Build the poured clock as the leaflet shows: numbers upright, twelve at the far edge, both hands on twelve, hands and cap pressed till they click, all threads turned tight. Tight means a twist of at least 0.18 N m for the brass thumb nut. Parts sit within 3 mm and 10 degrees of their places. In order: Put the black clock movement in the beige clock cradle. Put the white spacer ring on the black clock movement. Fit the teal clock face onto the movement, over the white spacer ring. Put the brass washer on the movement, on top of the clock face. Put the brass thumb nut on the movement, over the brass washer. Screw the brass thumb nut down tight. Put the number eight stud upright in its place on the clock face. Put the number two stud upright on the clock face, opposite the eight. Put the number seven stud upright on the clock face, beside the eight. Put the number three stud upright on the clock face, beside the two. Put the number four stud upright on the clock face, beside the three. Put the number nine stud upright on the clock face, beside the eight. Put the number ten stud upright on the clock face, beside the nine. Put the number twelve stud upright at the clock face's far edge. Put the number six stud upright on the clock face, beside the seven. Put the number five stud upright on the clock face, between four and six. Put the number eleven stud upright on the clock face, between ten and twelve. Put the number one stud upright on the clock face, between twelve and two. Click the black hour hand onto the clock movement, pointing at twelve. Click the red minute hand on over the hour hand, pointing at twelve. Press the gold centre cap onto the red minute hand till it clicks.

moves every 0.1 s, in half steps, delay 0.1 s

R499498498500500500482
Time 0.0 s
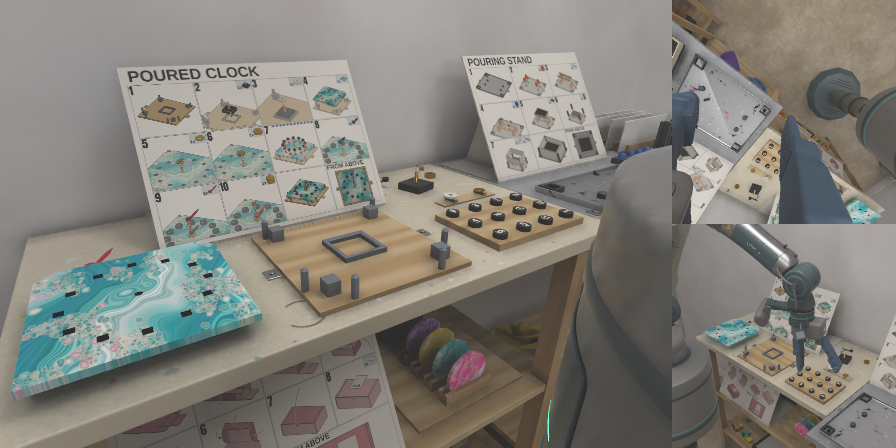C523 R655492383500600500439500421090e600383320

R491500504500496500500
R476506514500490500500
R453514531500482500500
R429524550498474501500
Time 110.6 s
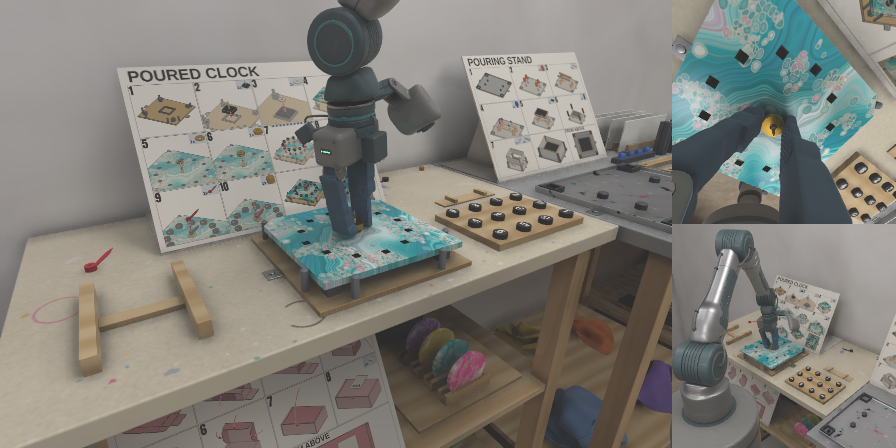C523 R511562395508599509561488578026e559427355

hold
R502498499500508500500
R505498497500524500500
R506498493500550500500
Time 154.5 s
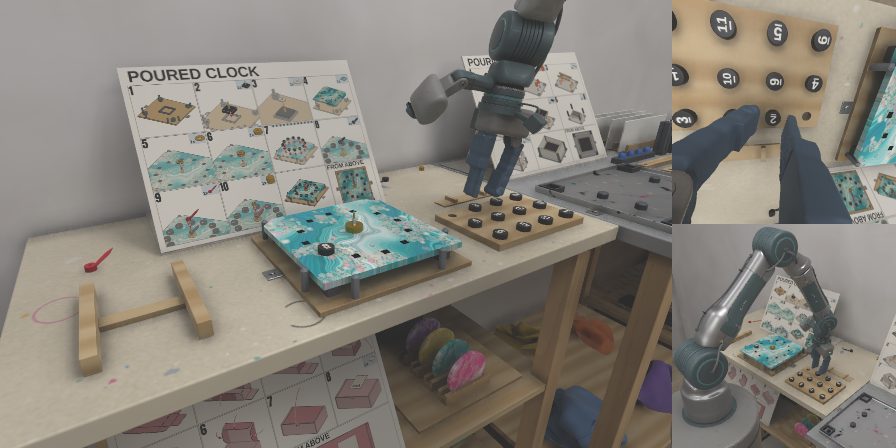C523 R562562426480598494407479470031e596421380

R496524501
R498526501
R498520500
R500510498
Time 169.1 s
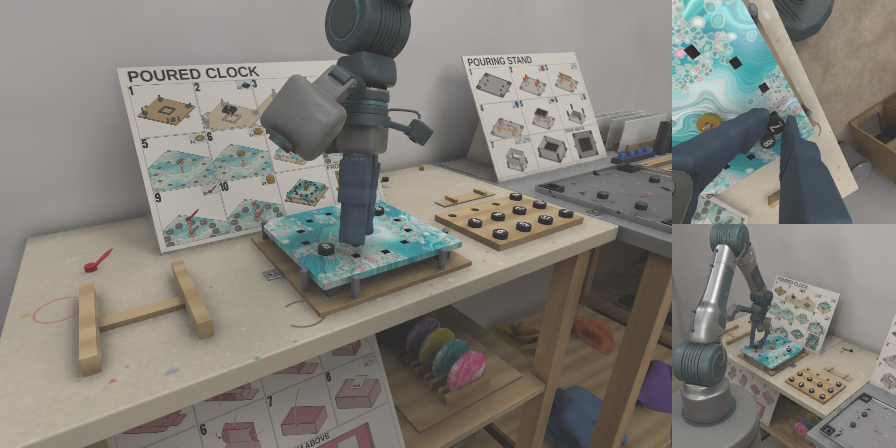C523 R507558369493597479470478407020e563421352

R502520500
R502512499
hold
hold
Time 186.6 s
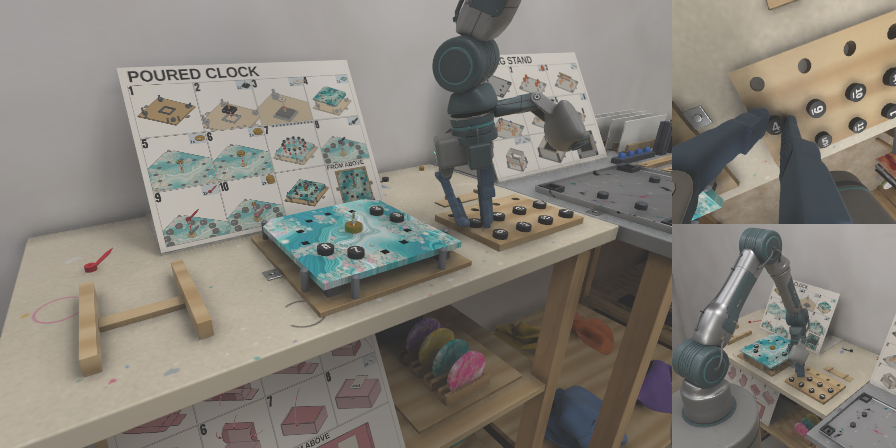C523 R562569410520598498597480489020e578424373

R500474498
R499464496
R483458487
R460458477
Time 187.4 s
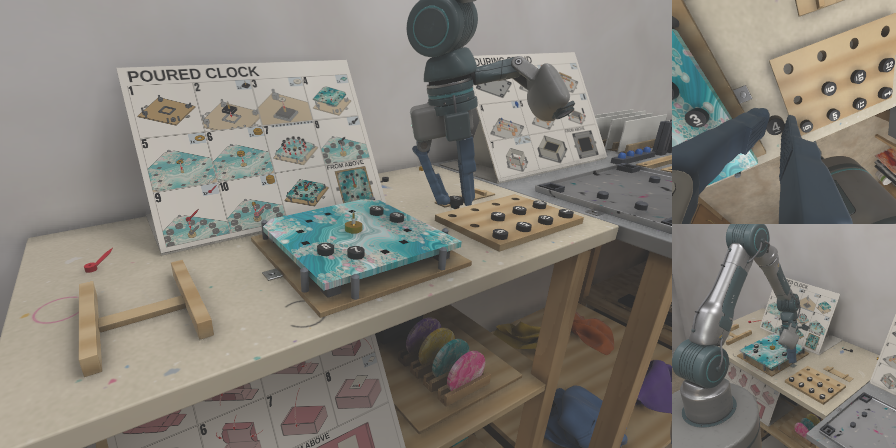C523 R549556402521598499597479488020e576418362

R423502453
R448508468
R477506486
hold
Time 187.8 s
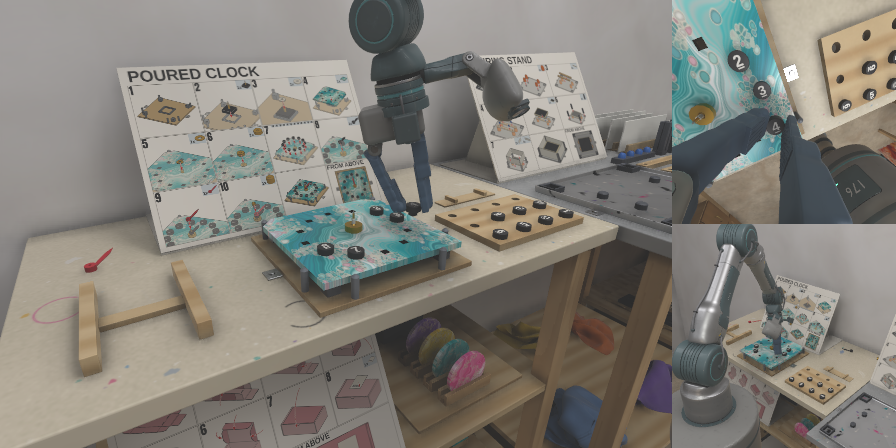C523 R532556392522598498597478488020e567420356

R502498499
hold
hold
hold
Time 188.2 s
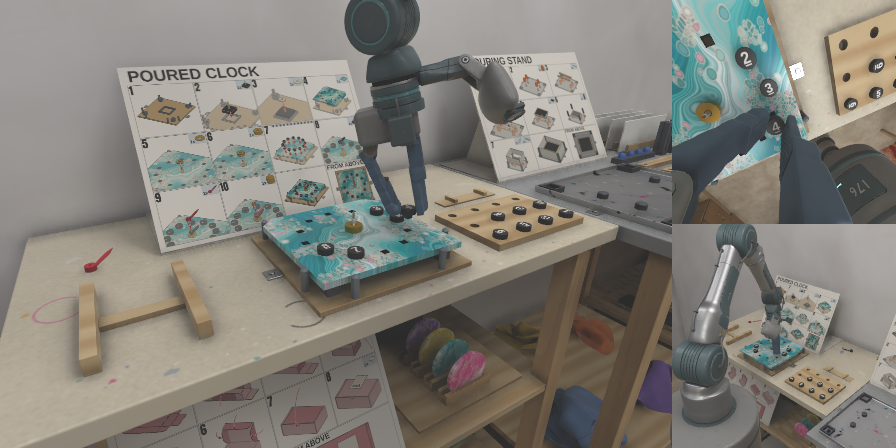C523 R531556392521598498597479488020e567421356

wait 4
R502498500
hold
hold
hold
R502508499500500498500
R502518499500498498500
R502526499
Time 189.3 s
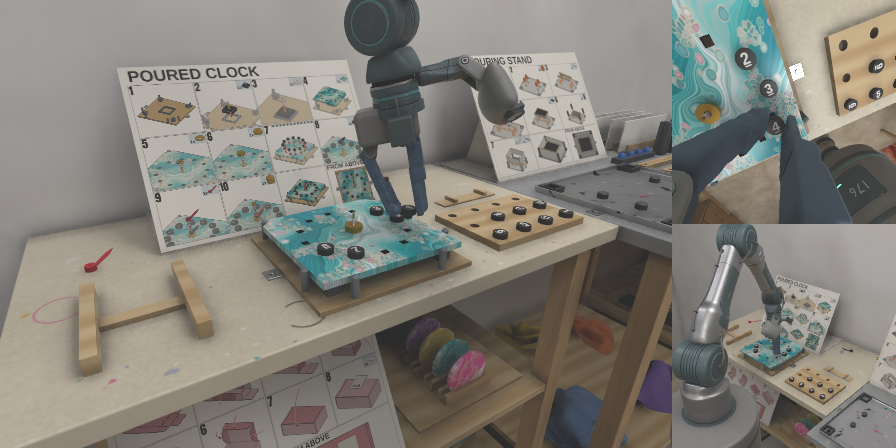C523 R531557392522598498597478488020e566421357

R502524499500498500500
R502520499
R502512499
hold
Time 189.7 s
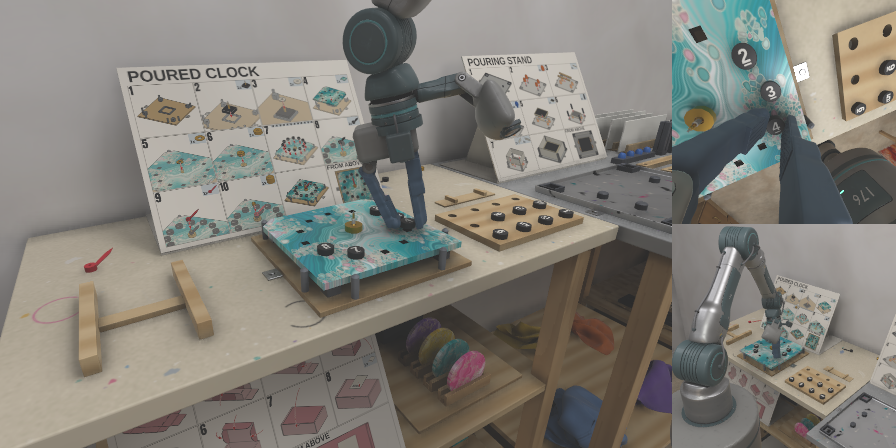C523 R531561392522597498597478489020e564424358

hold
hold
R502498499
R502498499500500500510
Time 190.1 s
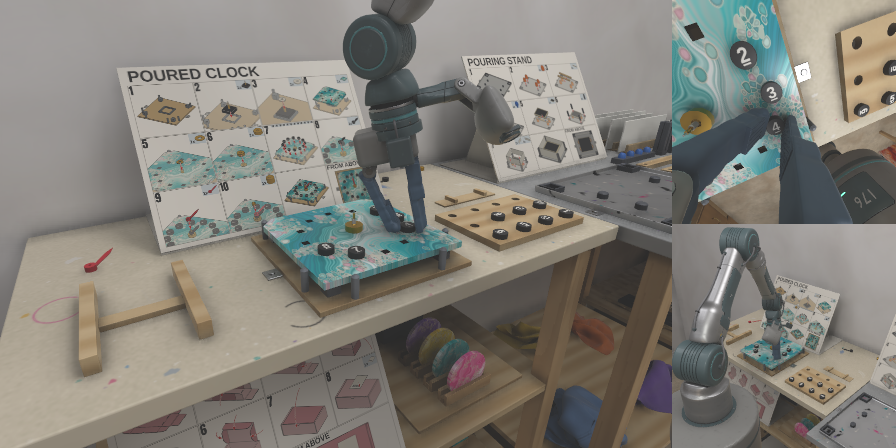C523 R531563392522597498597477489020e563425359

R502498499500500498507
hold
R500498500500500500500
hold
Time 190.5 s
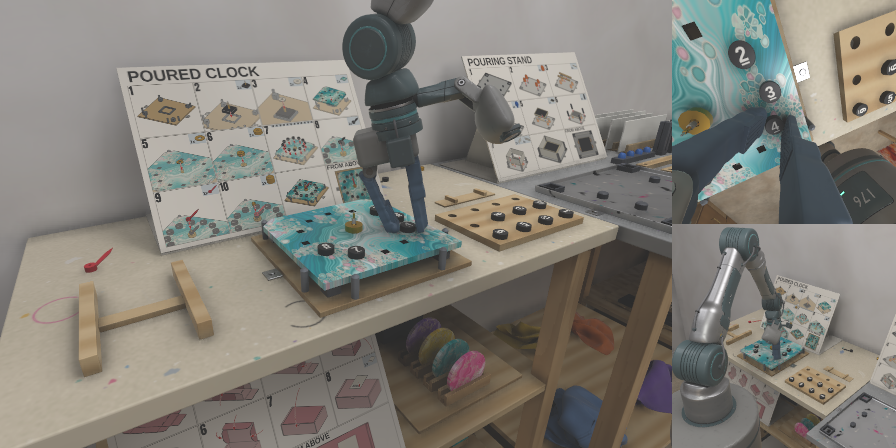C523 R532563392523597498597477489025e563425358

R500500500
hold
hold
R502498499
R502494499
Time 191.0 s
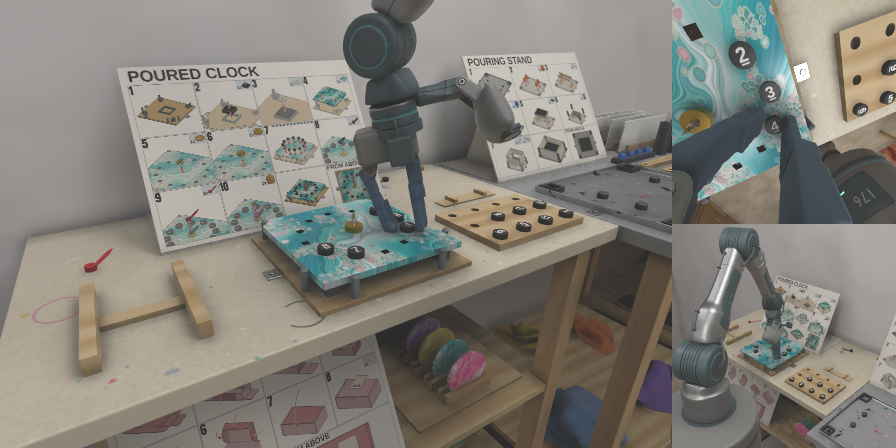C523 R532563392523597498597477489026e563425359

R502486499
R508476502500502500504
R524470510502514500500
R546472522502530500500
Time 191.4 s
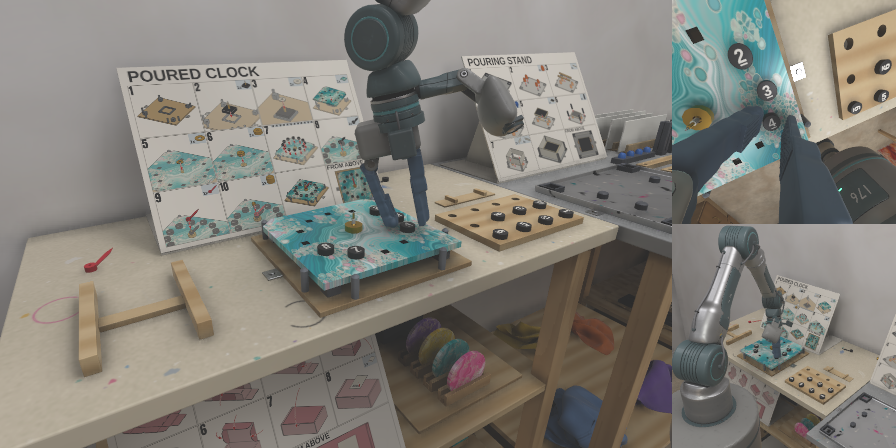C523 R533560392523597498597477488027e565423358

R574482535501550502500
R593492547500568502500
R603502551500578500500
R601510549502580500500
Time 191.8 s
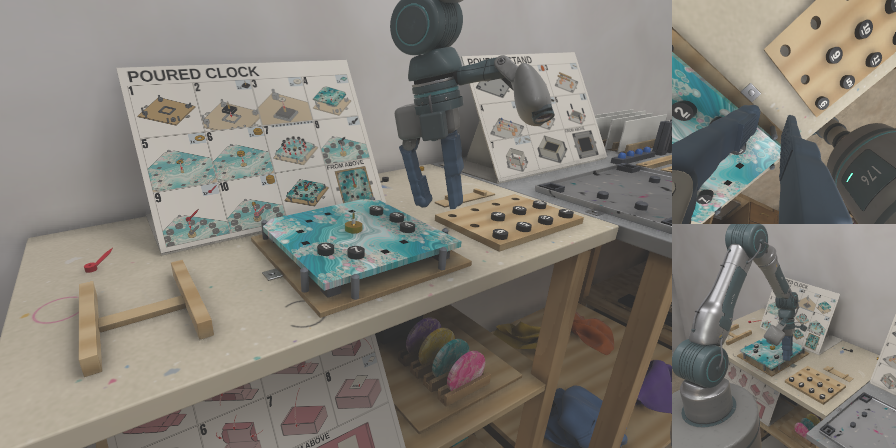C523 R549557401519598489584478450031e575419363

R597516548502574500500
R591518546502566500500
R571516539502548500500
R545510524500530500500
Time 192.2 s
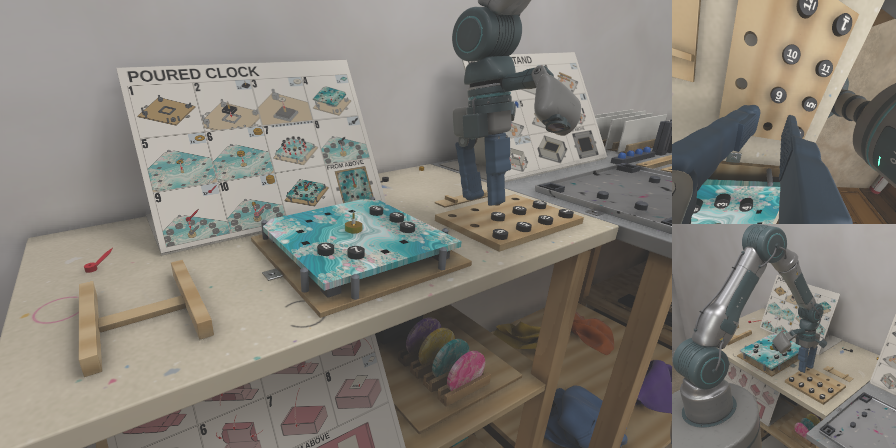C523 R566560410511598483551479417031e587420374

R520504509500514500500
hold
hold
R500496498
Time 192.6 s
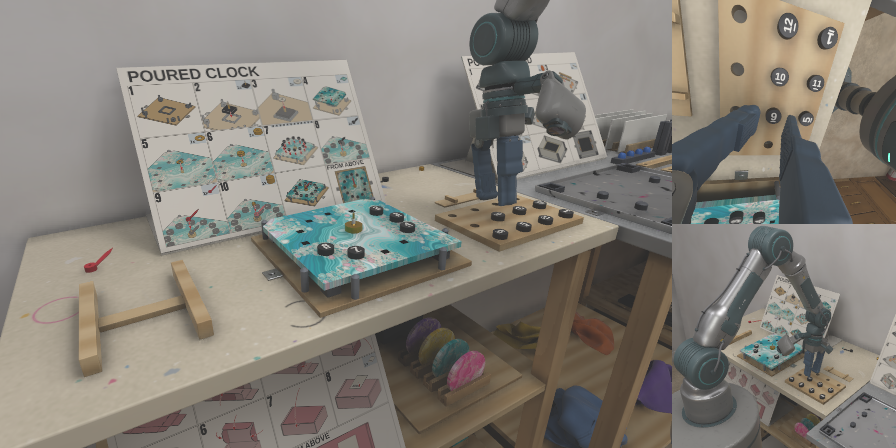C523 R572562414508598481539479410031e592421378

hold
hold
hold
R499496496
hold
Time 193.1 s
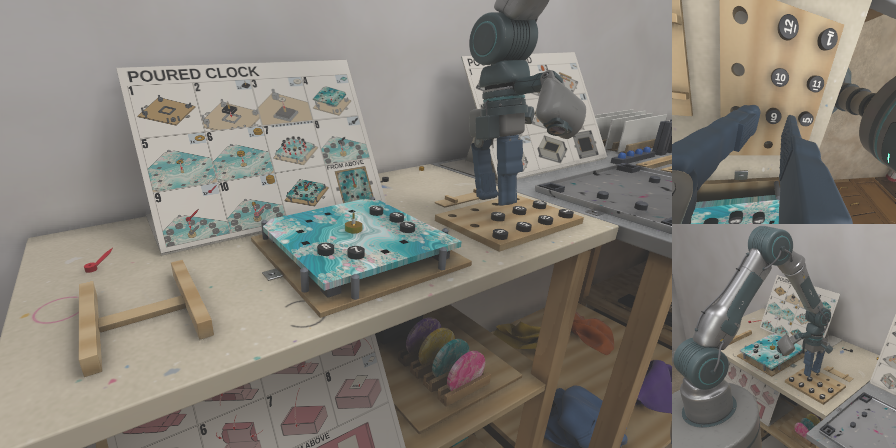C523 R573562414508598481539479410031e592421378

hold
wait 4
R501508496500500500496
R501518494
R501526494
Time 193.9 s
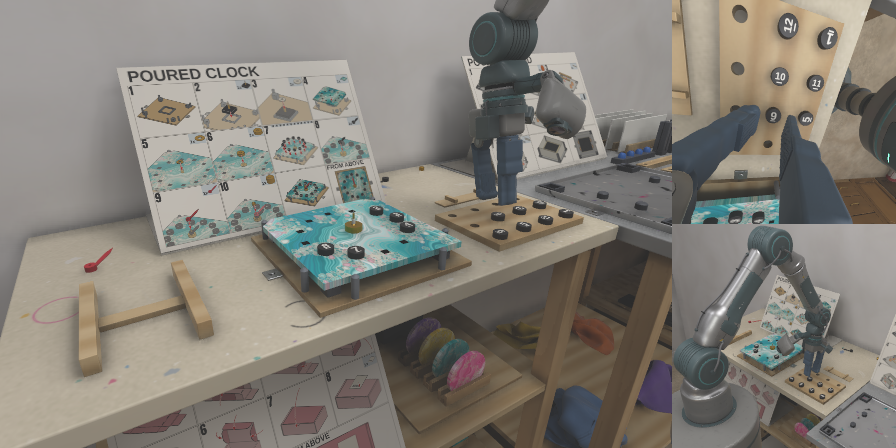C523 R572562414508598481539479410031e591421378

R501526496
R501520496
R500512498
R500508498
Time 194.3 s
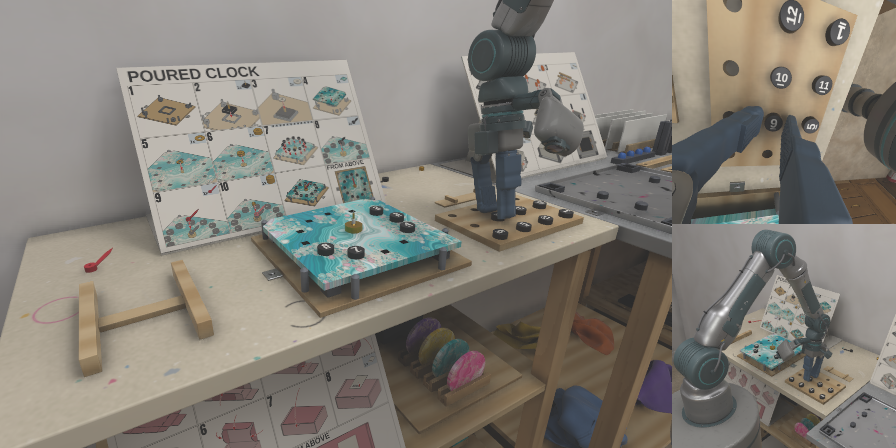C523 R573568414508598481539479410027e590424381

R500506500
R500504498500500500473
hold
R501502496
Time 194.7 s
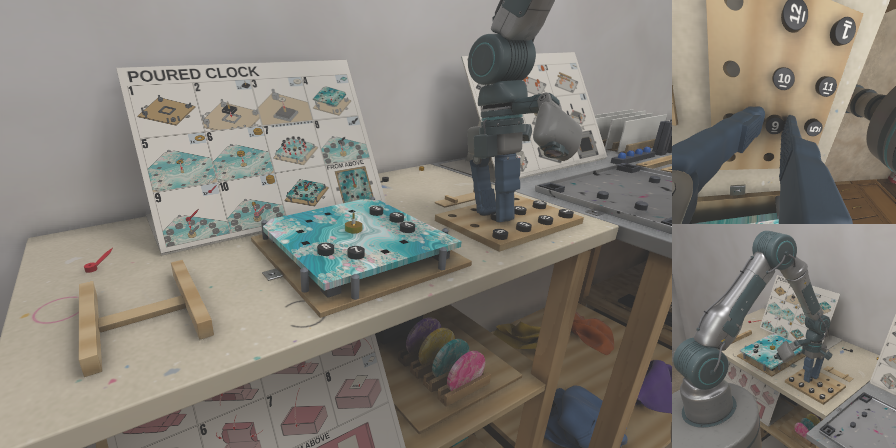C523 R572569414508598482539480410026e590425381

hold
hold
hold
R501494496
R501486496
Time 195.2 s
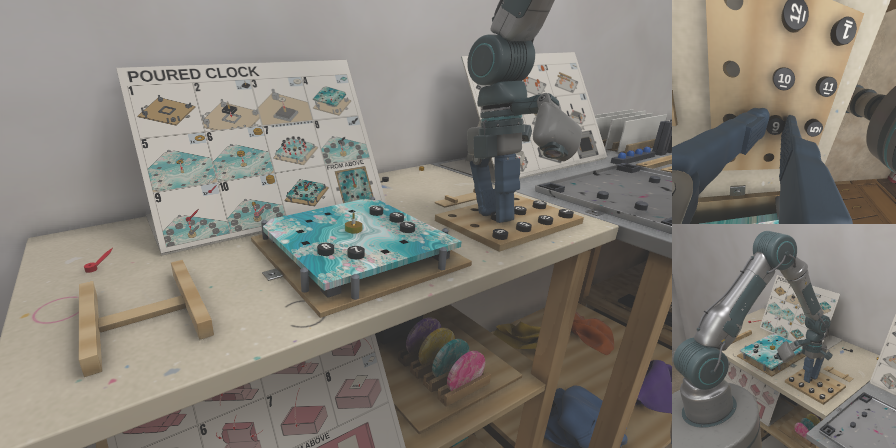C523 R573569414508598481539479410020e590425381

R500474498
R497466495
R485462488500492500500
R464464478500482500500
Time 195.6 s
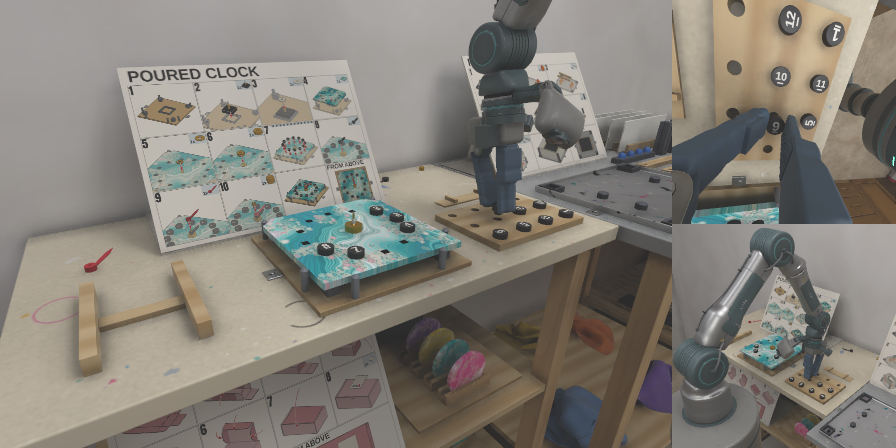C523 R572564413508598481540480410020e591423379

R435468465500468500500
R409472452500458500500
R397474445500452500500
R395474444500450500500
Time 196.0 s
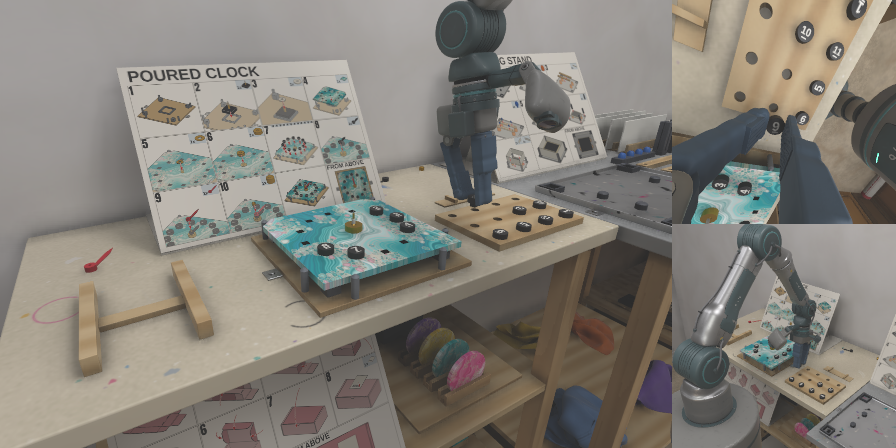C523 R557558405513598484561479423020e584419371

R394476446500448500500
R393480450500446500500
R391482451500444500500
R390482453500442500500
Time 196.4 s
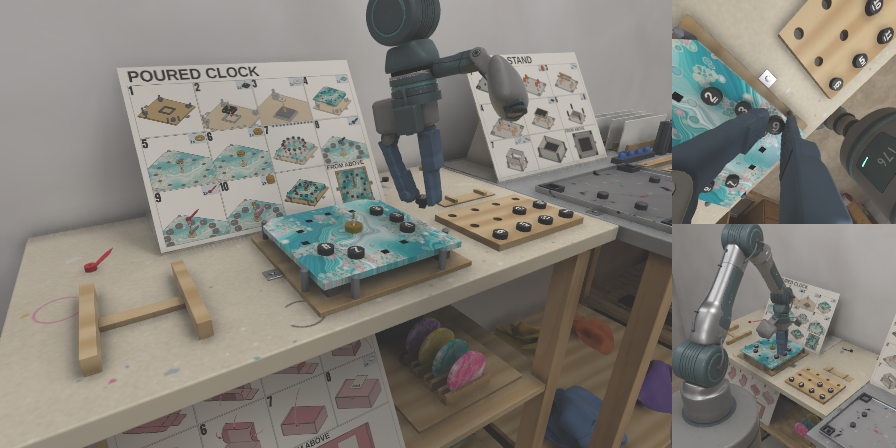C523 R534554394520598491586479453020e571419360

R389486457500438500500
R388494461498436501500
R388510471498428501500
R393522483500424500500
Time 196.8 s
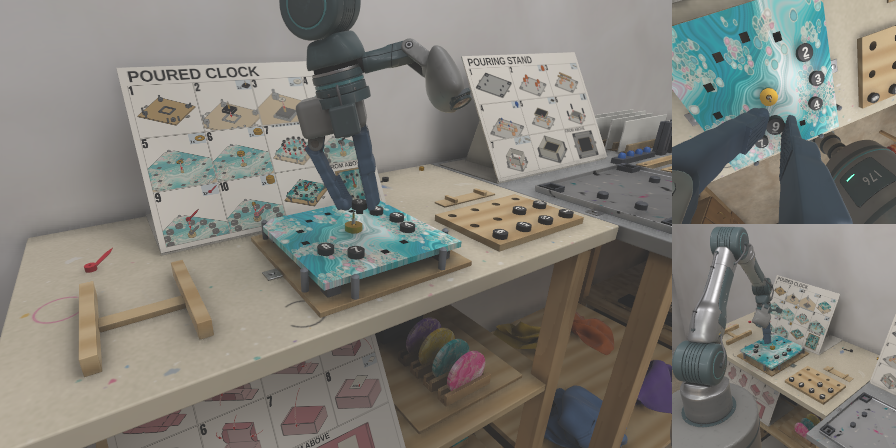C523 R510552385522597500597478497020e559424351

R417524493500438500500
R445518498500458502500
R475508500500478502500
hold
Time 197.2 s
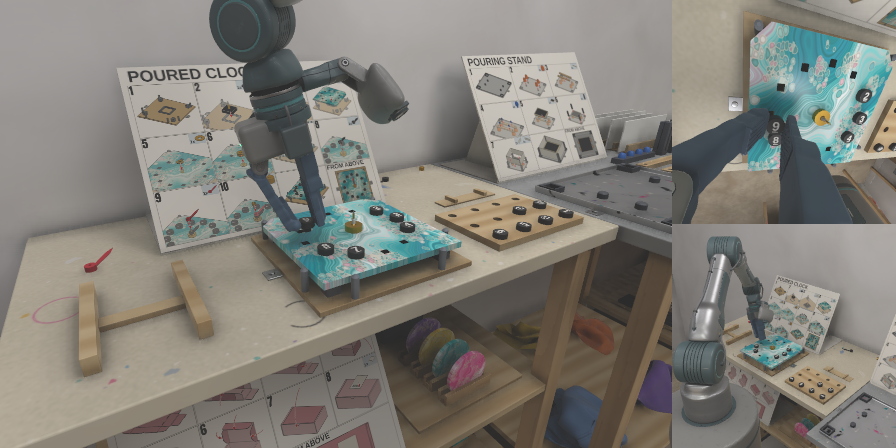C523 R494557383522597508590477536020e548434347

R502498500501500502500
hold
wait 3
R504498501
R505498503
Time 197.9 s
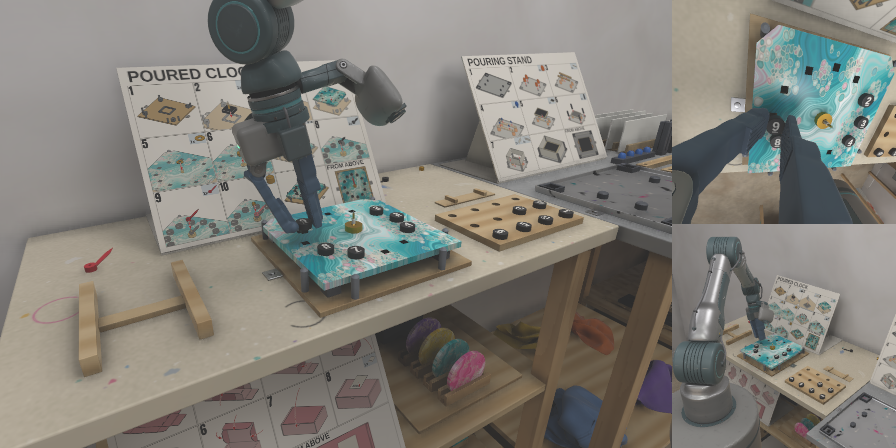C523 R493557383521597509590477537020e548434347

hold
hold
hold
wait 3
R502506499500498500500
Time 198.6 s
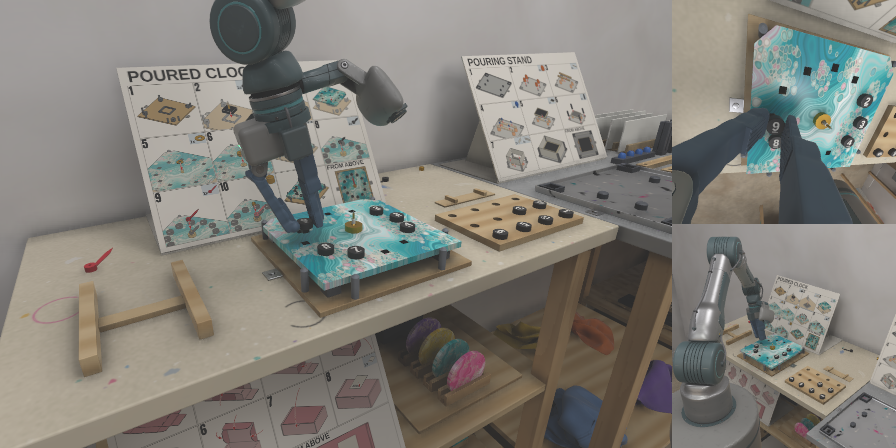C523 R494557384521597509590477537020e548434347

R503514497
R503522497500498500500
R502524499500498500500
R502518499
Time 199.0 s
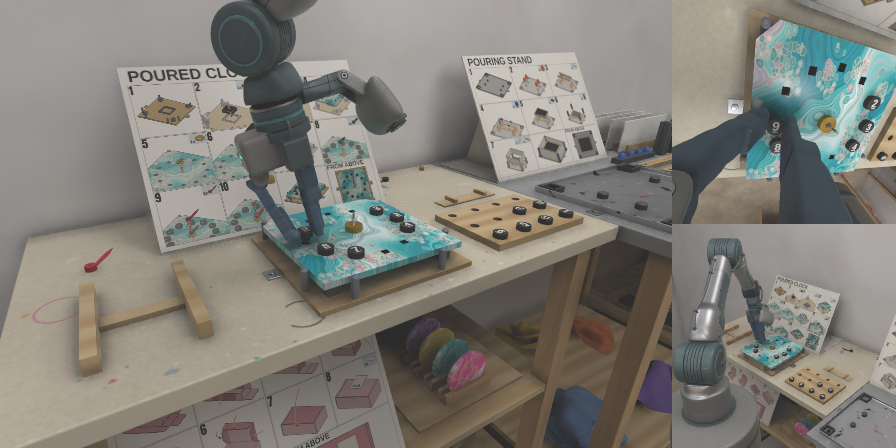C523 R494561383521597510589477538020e547436347

R502510500
R502504500
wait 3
R502498499500500500510
R502498499500500500507
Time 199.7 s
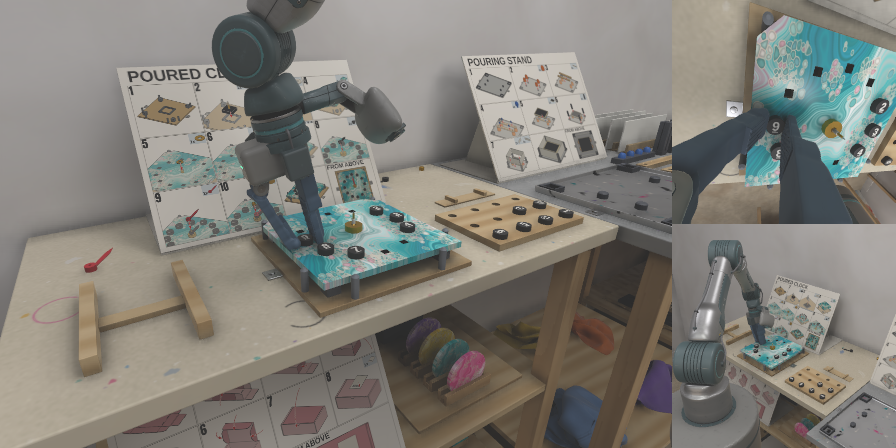C523 R494563383521597510589477539020e546437348

hold
hold
hold
hold
R502498500
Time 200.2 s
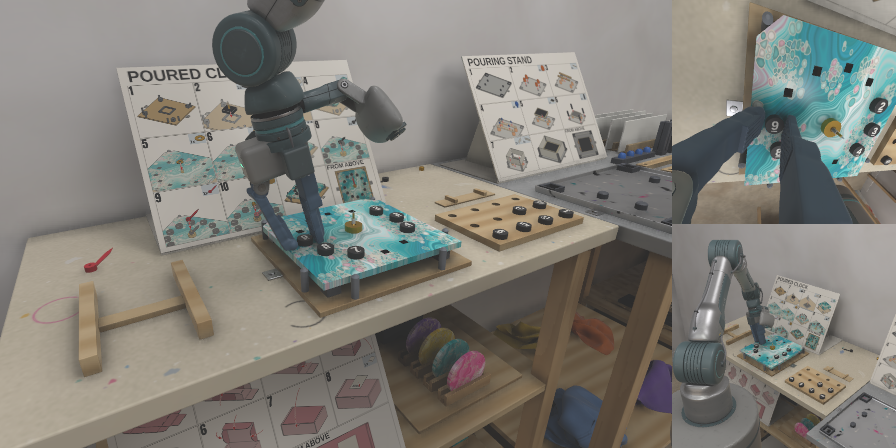C523 R494563383521597510589477539025e546437348

R504494501
R506486501
R510474502500504500504
R529460507500522500500
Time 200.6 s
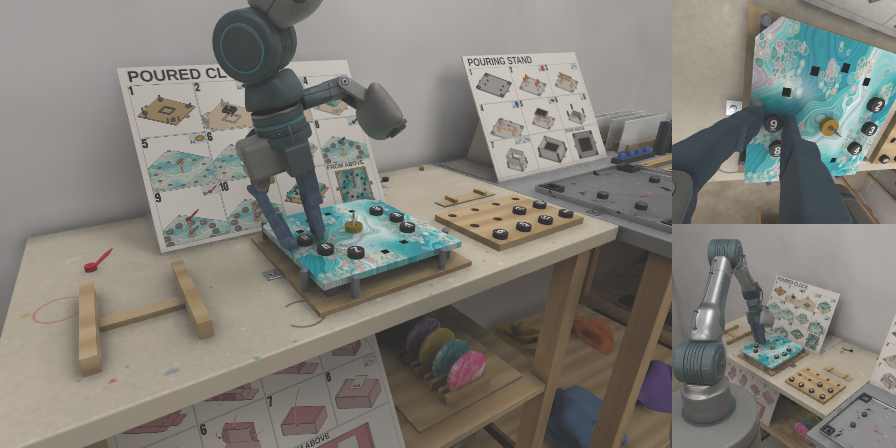C523 R494561383521597510589477539027e546436348

R552452513500546500500
R581450523500568502500
R598456527501584502500
R609474534502584500500
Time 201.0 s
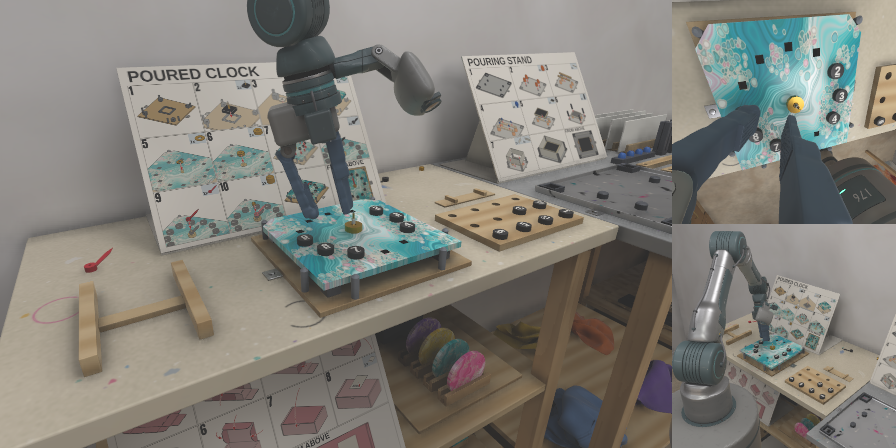C523 R507552387522598502598478502031e554428350

R610496539500576500500
R609510542498568500500
R609516542498564500500
R609516542500564500500
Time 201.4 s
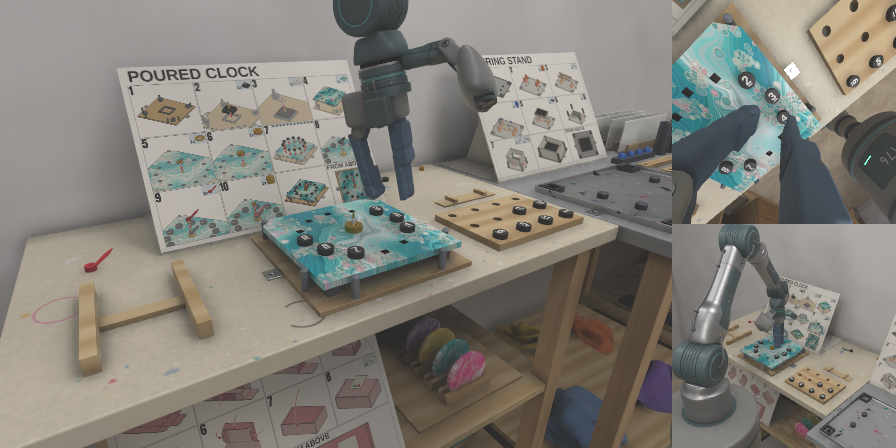C523 R529552396519598490584479450031e567421358

R609516542500564500500
R607518542500562500500
R606518544500558498500
R606518544500554498500
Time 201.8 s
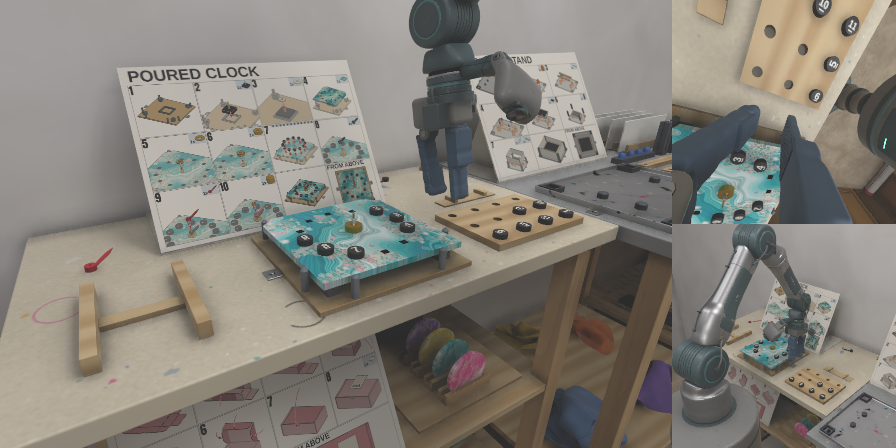C523 R552556406511598482552479417031e580419368

R605518543502554500500
R604518545502554500500
R598516544500550498500
R576512532500538498500
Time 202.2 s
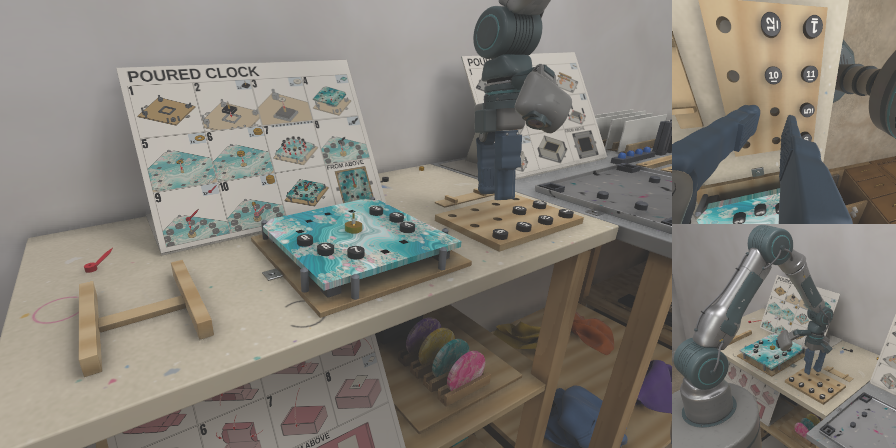C523 R574560416503598479515479403031e593420377

R551508519500524498500
R523502508502512499500
R506498501
hold
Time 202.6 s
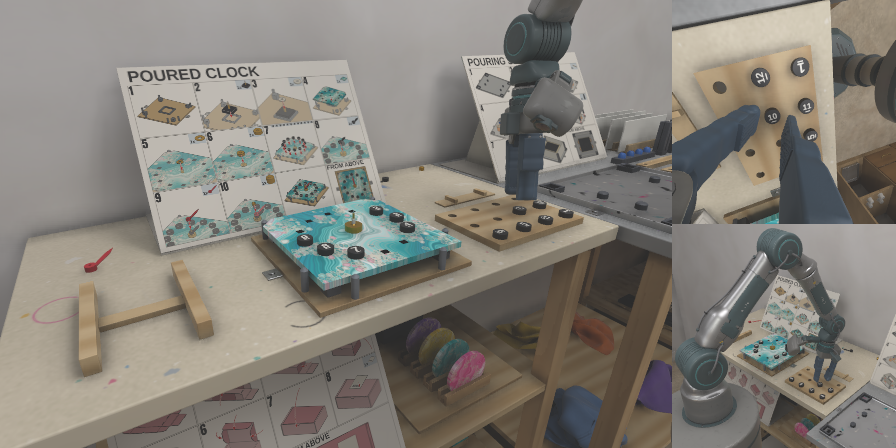C523 R583562420500598479499479402031e601421382

hold
hold
R500498498
hold
R499498496
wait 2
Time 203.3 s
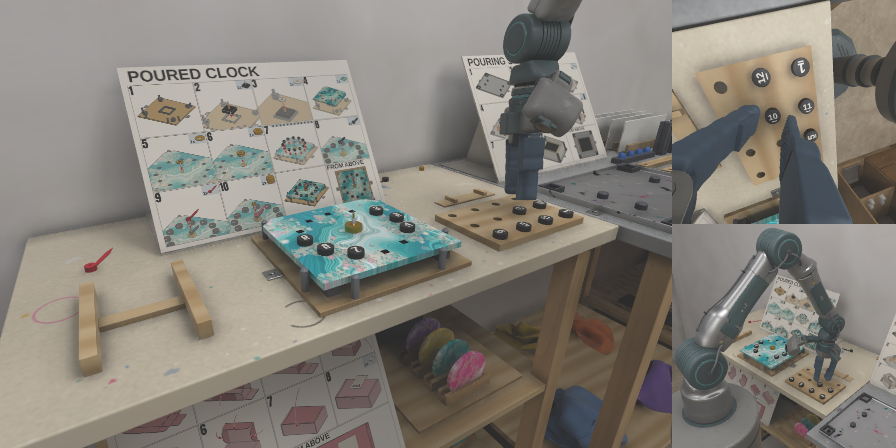C523 R583562420500598480500480402031e601421382

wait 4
R500506498500500500496
R501514496500500502500
R501522496
R501526496
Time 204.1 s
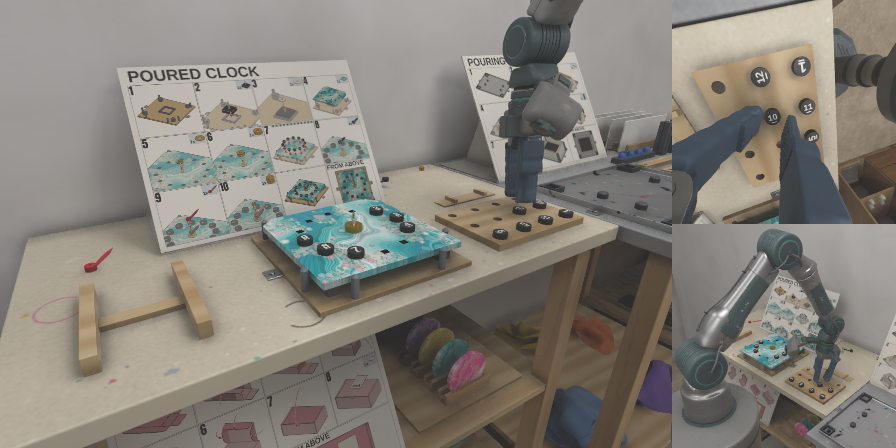C523 R583564420500598479500479402027e600422383

R501522496
R500512498500500500500
R500506498
R500504500
